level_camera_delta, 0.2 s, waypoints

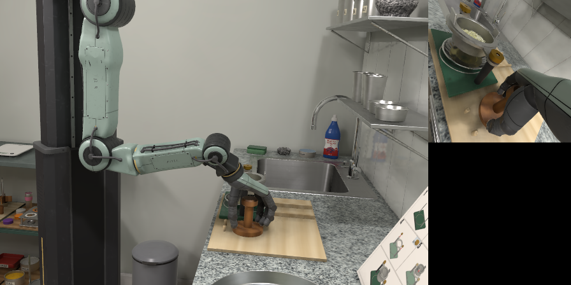R 124 512 1259, 1 100 -1, 88 -1 47, 69, tips 19 12 149, 27 100 150, 5 100 150, -16 100 145. Base. Camera 1466, 1 22 98, 100 -5 0

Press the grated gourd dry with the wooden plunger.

R500499500t500500500i500500500m500500500r500500500 B500500500
